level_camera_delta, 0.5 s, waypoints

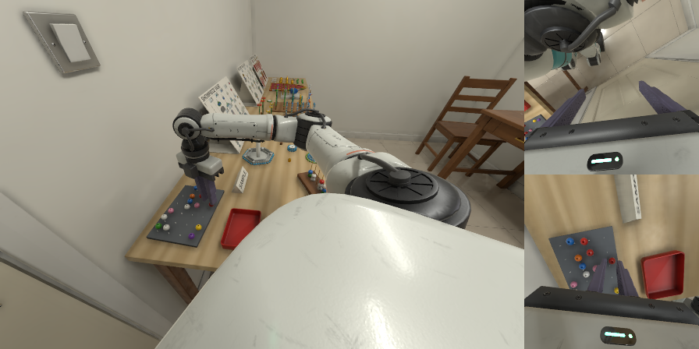R -175 437 408, 0 100 0, 87 0 -49, 24. L -251 196 -269, 0 100 0, -50 0 -87, 128. Base. Head -60 39. Camera 486, 0 63 77, 100 0 0

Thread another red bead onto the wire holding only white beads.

R502523502 L500500500 B500500500
